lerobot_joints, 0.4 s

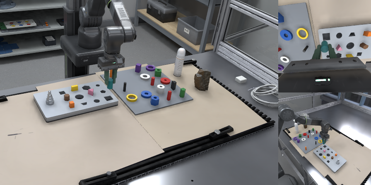R joints 8 49 61 0 70 -9, 659 -154 943, 0 0 -100, 0 -100 0, 24. Torso joints 435. Base. Camera 1816 -758 1732, -70 47 -54, 49 86 10
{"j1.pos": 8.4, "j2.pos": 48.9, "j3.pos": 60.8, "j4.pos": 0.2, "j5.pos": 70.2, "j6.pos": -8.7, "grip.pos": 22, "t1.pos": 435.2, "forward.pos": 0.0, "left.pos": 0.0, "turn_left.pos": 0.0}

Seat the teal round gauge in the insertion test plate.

{"j1.pos": 14.1, "j2.pos": 54.6, "j3.pos": 54.6, "j4.pos": 0.0, "j5.pos": 70.5, "j6.pos": -14.3, "grip.pos": 0, "t1.pos": 435.2, "forward.pos": -0.1, "left.pos": -0.1, "turn_left.pos": 0.0}
